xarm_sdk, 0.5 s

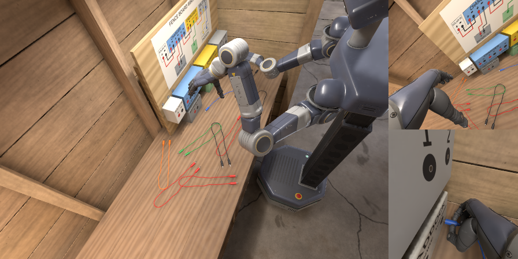R 694 -416 42, 48 -3 -88, -6 -100 0, 1, tips 18 34 106, 19 57 107, 6 45 63, -10 43 56, -22 42 51. L 491 332 481, 0 0 -100, -100 0 0, 96, tips 15 12 123, 21 -106 124, 4 -106 125, -13 -107 122, -28 -104 102. Base. Camera 201 833 1047, 37 -46 -81, -88 -44 -16
right.set_servo_cartesian([694.0, -415.5, 41.6, 180.0, -28.9, -3.6])
right.set_gripper_position(13)
right.move_thumb(17.7, 34.2, 106.3)
right.move_index(18.5, 56.7, 107.5)
right.move_middle(6.4, 44.6, 62.9)
right.move_ring(-10.0, 43.3, 55.8)
right.move_little(-21.9, 41.6, 50.6)
left.set_servo_cartesian([490.9, 332.1, 481.4, 179.9, -0.1, -90.0])
left.set_gripper_position(850)
left.move_thumb(15.1, 12.0, 123.1)
left.move_index(21.1, -105.7, 124.2)
left.move_middle(4.0, -106.2, 125.3)
left.move_ring(-12.5, -106.9, 121.5)
left.move_little(-28.1, -104.4, 102.2)
base.move(0.0, 0.0, 0.0)

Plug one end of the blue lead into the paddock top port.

right.set_servo_cartesian([701.2, -412.9, 41.5, 180.0, -28.9, -3.5])
right.set_gripper_position(0)
right.move_thumb(22.8, 63.5, 85.2)
right.move_index(25.7, 30.6, 85.5)
right.move_middle(6.4, 44.6, 63.9)
right.move_ring(-10.0, 42.3, 56.8)
right.move_little(-21.4, 41.2, 50.9)
left.set_servo_cartesian([491.5, 332.3, 481.1, 179.9, 0.0, -90.0])
